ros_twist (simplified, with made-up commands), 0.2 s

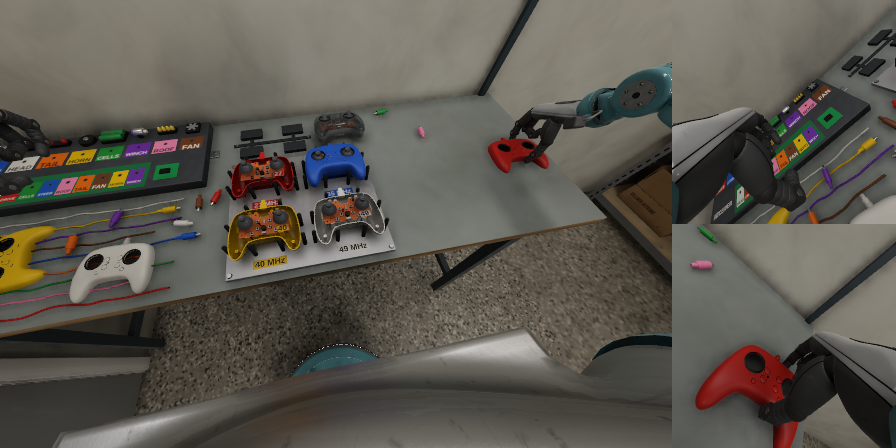R 553 -552 15, 0 0 -100, 99 -10 0, 42, tips 15 7 125, 15 84 125, 6 43 72. L 528 390 142, 0 0 -100, -100 -1 0, 28, tips 16 -17 107, 16 -77 108, 6 -43 74. Base. Camera 199 -13 400, 50 -10 -86, -19 -98 0

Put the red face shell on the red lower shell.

right_twist: {linear: {x: 0.000, y: 0.000, z: 0.006}, angular: {x: 0.00, y: 0.00, z: 0.00}}
right_gripper: {position: 0.026}
right_thumb: {thumb_x: 0.000, thumb_y: 0.023, thumb_z: -0.005}
right_index: {index_x: 0.000, index_y: -0.018, index_z: -0.005}
right_middle: {middle_x: 0.000, middle_y: 0.000, middle_z: -0.009}
left_twist: {linear: {x: 0.000, y: 0.000, z: 0.000}, angular: {x: 0.00, y: 0.00, z: 0.00}}
left_gripper: {position: 0.028}
left_thumb: {thumb_x: 0.000, thumb_y: 0.000, thumb_z: 0.000}
left_index: {index_x: 0.000, index_y: 0.000, index_z: 0.000}
left_middle: {middle_x: 0.000, middle_y: 0.000, middle_z: 0.000}
cmd_vel: {linear: {x: 0.000, y: 0.000}, angular: {z: 0.00}}
